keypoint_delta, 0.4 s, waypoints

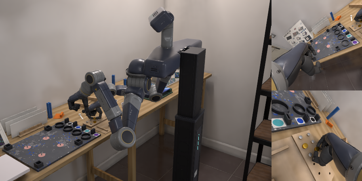R -271 923 1837, 0 100 0, -99 0 11, 7, tips 17 30 106, 18 62 108, 7 43 74, -10 40 66, -21 40 59. L -276 661 1388, 0 100 0, 88 0 -48, 15, tips 17 -26 107, 17 -68 108, 6 -44 74, -10 -40 66, -21 -39 60. Base. Camera 934, 0 36 93, 100 0 0

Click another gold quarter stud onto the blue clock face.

R500500500493500501507500499t501505497i501495498m500500497r500500497l500500497 L500500500504500498496500502t500500500m500500499r500500500l500500500 B500500500
